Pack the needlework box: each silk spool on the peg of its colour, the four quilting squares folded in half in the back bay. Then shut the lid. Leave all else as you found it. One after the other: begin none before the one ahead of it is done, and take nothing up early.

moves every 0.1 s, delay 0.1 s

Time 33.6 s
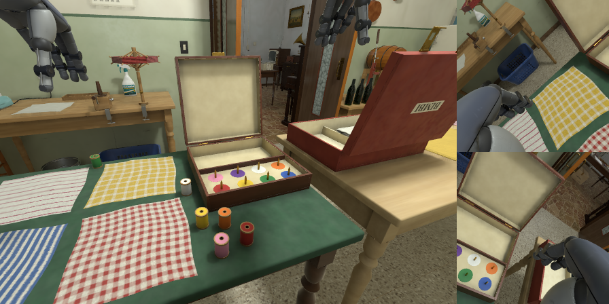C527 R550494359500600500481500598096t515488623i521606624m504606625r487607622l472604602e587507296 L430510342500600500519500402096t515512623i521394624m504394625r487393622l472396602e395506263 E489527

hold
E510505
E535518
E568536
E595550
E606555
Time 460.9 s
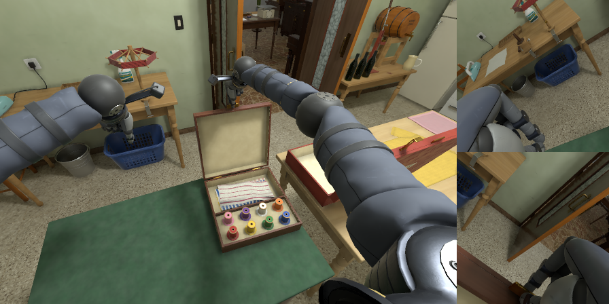C544 R503608439504600509471493596000t515540624i516553626m507544565r490540558l479540552e547558341 L430590363496600507551509414000t514461624i519450625m506456568r490459561l479460555e397554273 E472543

R503497491500500502500 Li500498500
R504497488500500503500m500501499r499501499 Li500498500
R505497486500500503500 Li500498500
R505497486500500502500 Li500498500
R504497486500500502500r500502499l500501499 Li500498500
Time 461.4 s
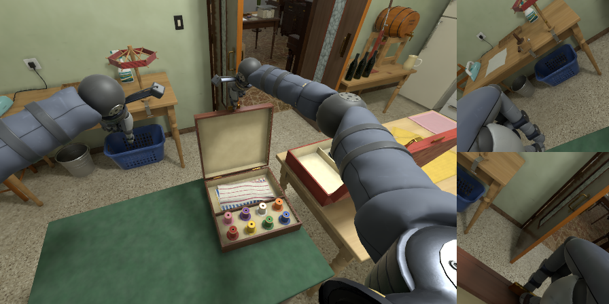C544 R505607433500600509472491596000t515539624i516553625m507545563r490542557l478541551e559558340 L430590363496600507551509414000t514461624i519450625m506456568r490459561l479460555e397554273 E472543

R504498486500500503500 Li500498500
R504498487500499503500 Li500498500
R505498487500499503500 Li500498500
R505499486500500503500 Li500498500
R504499486500500503500 Li500498500
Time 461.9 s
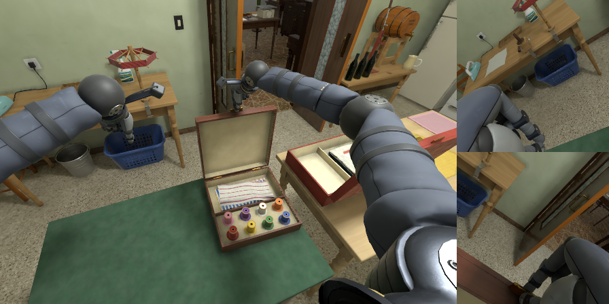C544 R507606426495599510472489595000t515539624i516553625m507545563r490543556l478542550e570558338 L430590363496600507551509414000t514461624i519450625m506456568r490459561l479460555e397554273 E472543

R504500486500500503500 Li500498500
R505500486500499503500 Li500498500
R505500486500499503500 Li500498500
R504501486501500503500 Li500498500
R504501486501500503500 Li500498500
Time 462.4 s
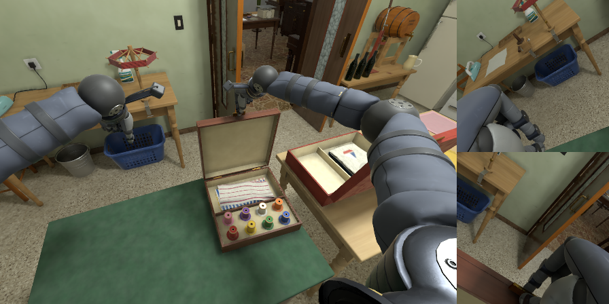C544 R509605418489599511472486595000t515539624i516553625m507545563r490543556l478542550e580559334 L430590363496600507551509414000t514461624i519450625m506456568r490459561l479460555e397554273 E472543

R505501486501499504500 Li500499500
R505501487501499504500
R504501487501499503500
R504502488501500503500 Li500498500
R503502491500500503500 Li500498500
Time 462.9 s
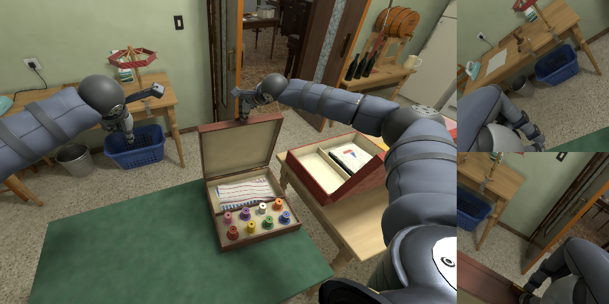C544 R511606411483598514472482594000t515539624i516553625m507545563r490543556l478542550e588559329 L430590363496600507551509414000t514461624i519451625m506456568r490459561l479460555e397554273 E472543

R502501494 Li500498500
R501501497 Li500498500
Li500498500
Li500498500
Li500498500
Li500498500
R500501499501500501500t501510497i501490496 Li500498500
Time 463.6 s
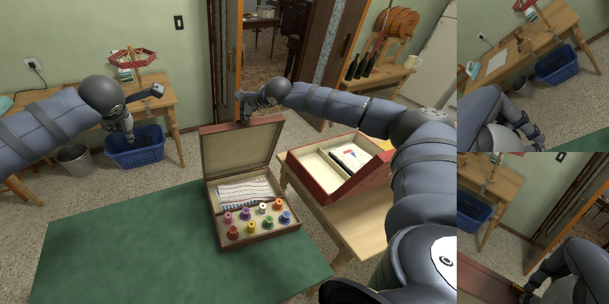C544 R512606409482597513472482594000t516539624i516552625m507545563r490543556l478542550e590559329 L430590363496600507551509414000t514461624i519451625m506456568r490459561l479460555e397554273 E472543

R501501496 Li500498500
R503502492501499502500t501509497i501491497 Li500498500
R504502488501499503500 Li500498500
R505503485502499504500i501492497 Li500498500
R505504484502499505500 Li500498500
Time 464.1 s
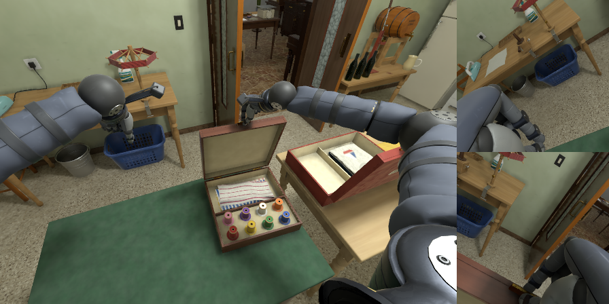C544 R513606405477596516472478593000t515538624i516552625m507545563r490543556l478542550e595560325 L430590363496600507551509414000t514461624i519451625m506456568r490459561l479460555e397554273 E472543

R505504484502499505500t501509498 Li500498500
R505504484503499505500 Li500498500
R505505484503499505500 Li500498500
R505505484503498505500 Li500498500
R506506485503498505500 Li500498500
